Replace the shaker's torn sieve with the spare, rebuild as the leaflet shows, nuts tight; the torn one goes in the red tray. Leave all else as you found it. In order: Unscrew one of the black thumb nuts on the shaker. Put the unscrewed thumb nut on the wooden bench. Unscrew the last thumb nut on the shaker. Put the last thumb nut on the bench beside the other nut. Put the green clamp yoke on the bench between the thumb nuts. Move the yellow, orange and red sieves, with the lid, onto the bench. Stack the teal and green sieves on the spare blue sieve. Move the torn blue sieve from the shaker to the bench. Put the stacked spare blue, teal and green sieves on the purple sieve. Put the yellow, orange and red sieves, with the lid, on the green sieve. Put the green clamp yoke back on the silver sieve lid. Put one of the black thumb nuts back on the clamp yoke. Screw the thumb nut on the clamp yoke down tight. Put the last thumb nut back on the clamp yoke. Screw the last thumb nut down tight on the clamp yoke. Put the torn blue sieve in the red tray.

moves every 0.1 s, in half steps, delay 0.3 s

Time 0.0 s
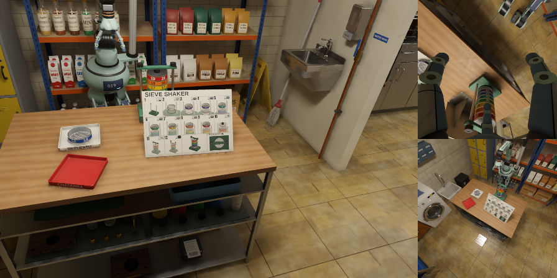C534 R380634653500600499583500555142t500418647i571541647m429541647e352577736

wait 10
R500496500
R500486500e500486500
R500472500e499472501
R500460500e499462501
R500454500e499462499
R501448499e499460499
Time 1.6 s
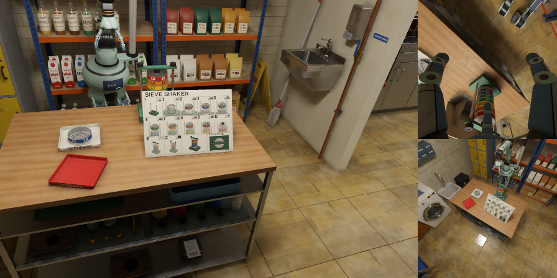C534 R380632654500600499583500555142t500418647i571541647m429541647e352576736

R501452499e500460500
R500456500e500458500
R500460500e500458500
R501460499e500456500
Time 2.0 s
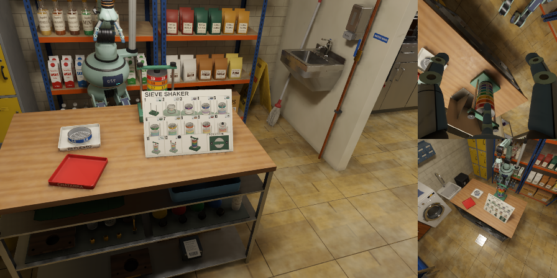C534 R380621653500600499583500555142t500418647i571541647m429541647e352567735

R501456499e499454501
R500454500e499454501
R500458500499500499500e499452501
R501460499e499452501
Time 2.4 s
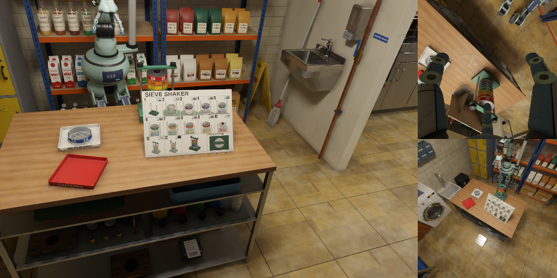C534 R380611653500600499583500555142t500418647i571541647m429541647e352558735

R500460500e500450500
R500466500e500450500
R500474500501500501500e500450500
R500488500e501464499
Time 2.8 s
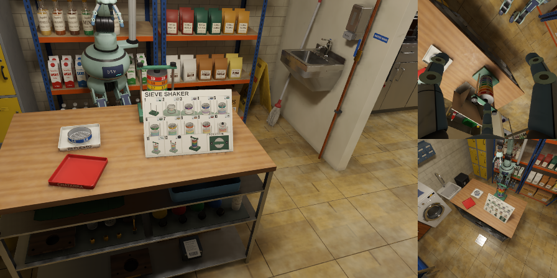C534 R380602653501600498583500555142t500418647i571541647m429541647e352547736

R500500500
hold
hold
hold
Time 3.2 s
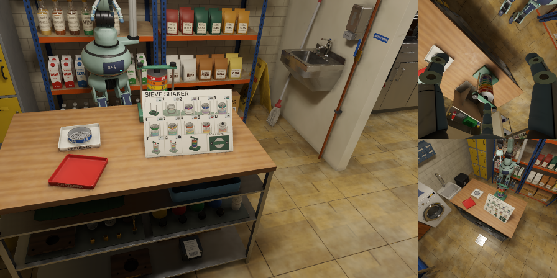C534 R380597653500600499583500555142t500418647i571541647m429541647e352537736

hold
B502500500
B510500500
B522499500
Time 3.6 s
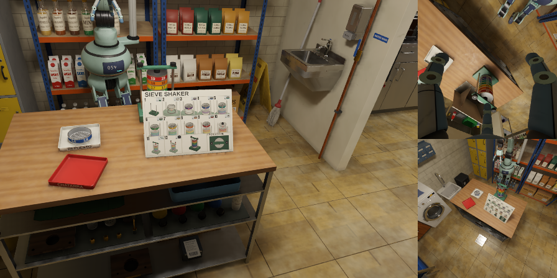C534 R380598654500600499583500555142t500418647i571541647m429541647e352537736

B535498500
B546498501
B554498501
B560497501
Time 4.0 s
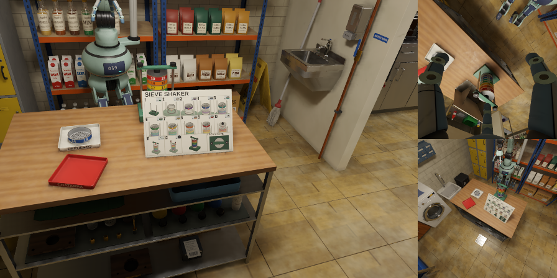C534 R383597649500600499583500555142t500418647i571541647m429541647e354537732

B561497500
B561497500
B558497501
B552498501
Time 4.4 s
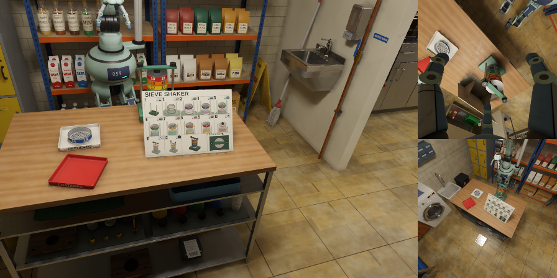C534 R396598627500600499583500555142t500418647i571541647m429541647e366537712

B544498500
B532499500
B520499500
B507500500
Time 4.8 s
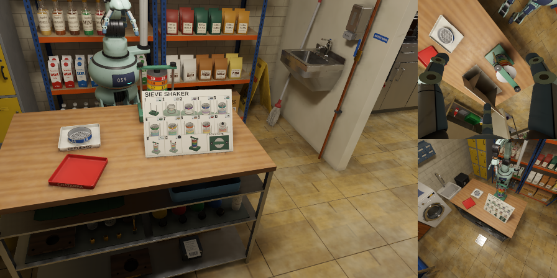C534 R409598605500600499583500555142t500418647i571541647m429541647e379537690

hold
hold
hold
hold
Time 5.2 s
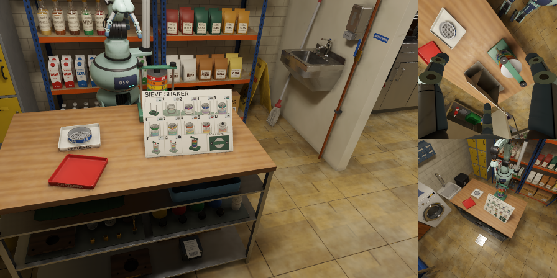C534 R413598599500600499583500555142t500418647i571541647m429541647e384537681

hold
hold
hold
R518508489499514499500t500512500i490494500m510494500
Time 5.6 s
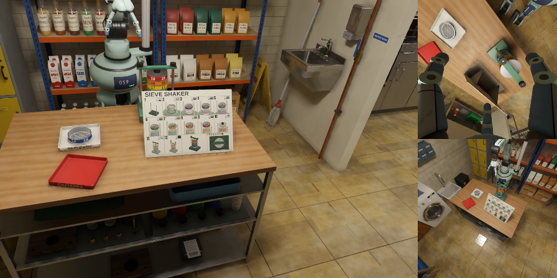C534 R413597600500600499583500555142t500418647i571541647m429541647e384537682

R537516474497530497500
R553526462496552496500t500510499i491495499m509495499
R563532454495570493500t500507499i491495499m509495499
R565536454495582490500t500506500i490495500m510495500
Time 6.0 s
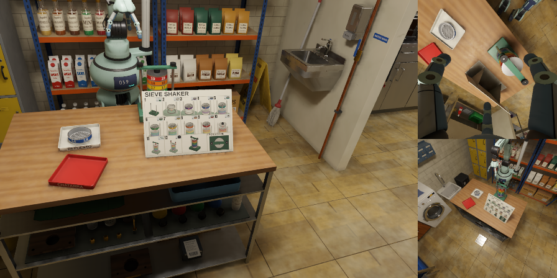C534 R415599598501600498587500549134t500425647i565537647m435537647e385538681

R561538456494590489500t500506500i490494500m510494500
R557538457494592486500t500506500i489494500m511494500
R554536460495592485500t500507500i490494500m510494500
R552532460496592483500t500508500i490494500m510494500
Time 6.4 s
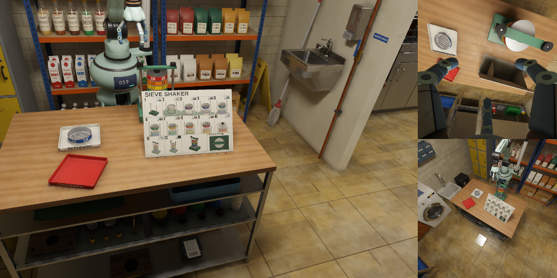C534 R429606588504600494600496495109t500435647i553531647m447531647e390542672

R552532460498592482500t500508500i490494500m510494500
R552530460499592480500t500509500i490494500m510494500
R554530460500592479500t500509500i490494500m510494500
R554526460502590477500t500511500i490494500m510494500
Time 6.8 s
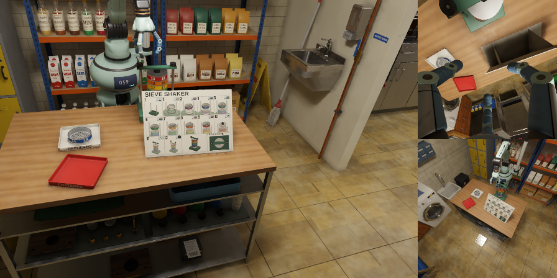C534 R441613579508599487572485432084t500444647i541524647m459524647e396546665

R557524457501590474500t500512500i495498500m504497500
R563514454501590474500t500512500i496498500m504498500
R565502454504586474500t500505500i499499500m501499500
R563482457504578474500t500510497i483490494m517491494
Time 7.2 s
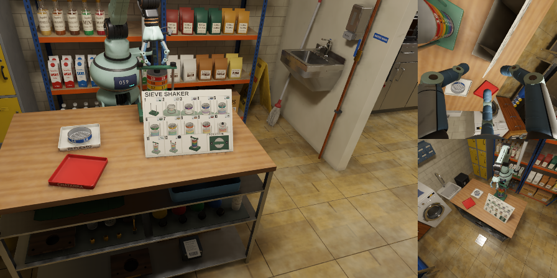C534 R453620569513597481508480402058t500456647i529517647m471517647e402553658

R559466461503570476500t500505500i499499500m501500500
R546458469502554480500t500514496i485491494m515491494
R534460477502538486500t500500501i507504502m493504502
R519474488500520492500i507504502
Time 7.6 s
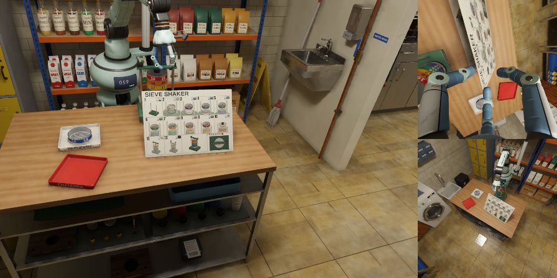C534 R467618560517595475446487417037t500468645i521512644m479512644e409563650

R505492497500506497500
hold
R500500500t500499501m498501501
hold
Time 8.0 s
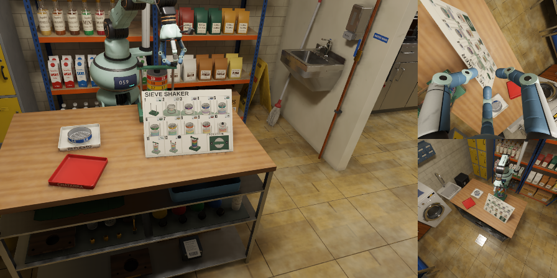C534 R474611555519594471427494432040t500471646i524514646m476514646e415572644

R499502501
R492514509503506500500
R481528518505514497500
R469540531508524497500
R458542543511532497500
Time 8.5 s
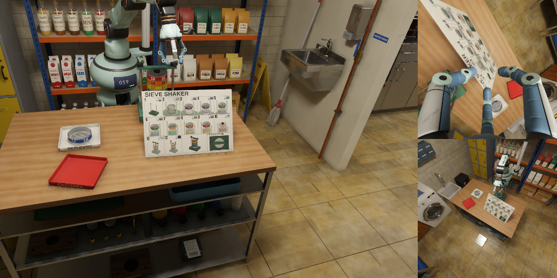C534 R473611556519594471427494432046t500469647i527515646m473516647e415572644

R451532555515540495500
R443518564518550495500
R439500569520556496500
R437490570521562497500
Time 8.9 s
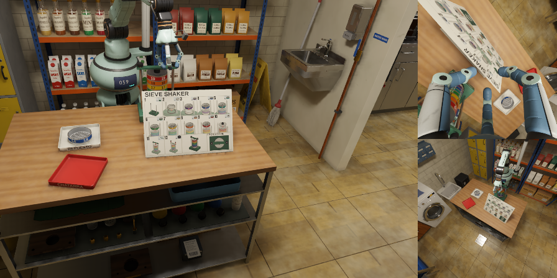C534 R467619562517595474416500445046t500469647i527515646m473516647e410562651

R439482571521566497500
R440478570520566499500
R440478570520566502500
R439478571519566503500
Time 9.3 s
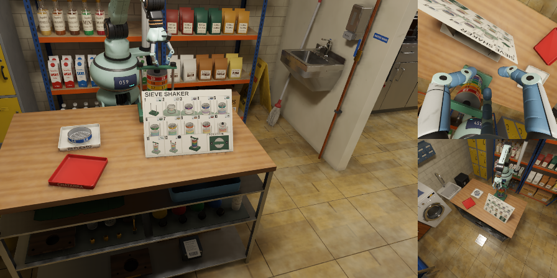C534 R454621577512598482401509486046t500469647i527515646m473516647e401550662

R440484570516560503500
R440492570514556505500
R447506562513546506500
R455522551509536505500
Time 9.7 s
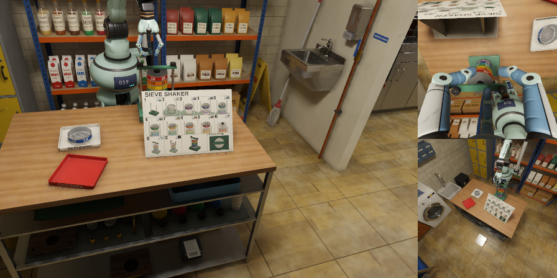C534 R440617593506599491407509537046t500469647i527515646m473516647e394542673

R469534534507526504500
R480538522506518503500
R492536509503510503500
R497532503
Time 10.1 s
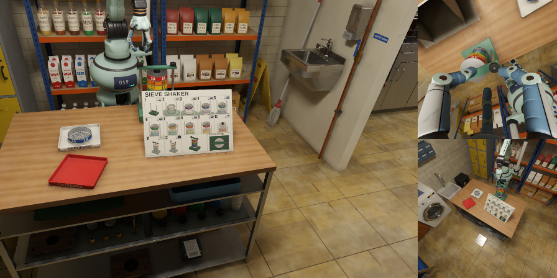C534 R429618607502600497426503567046t500469647i527515646m473516647e387537683

R500520500
hold
hold
hold
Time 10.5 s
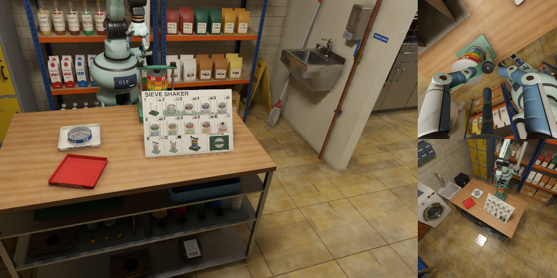C534 R426626610500600500433500574046t500469647i527515646m473516647e387537683

R501514501
R500530503
R499538501
R500538500
R499534501
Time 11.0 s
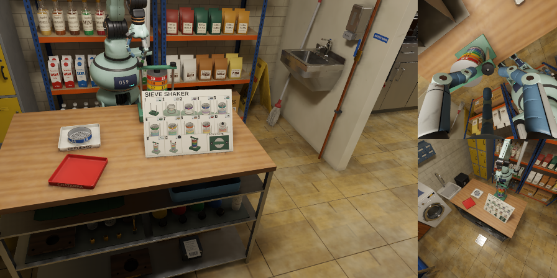C534 R426628610500600500432500574046t500469647i527515646m473516647e387537682

R499526501
R500514500
hold
hold
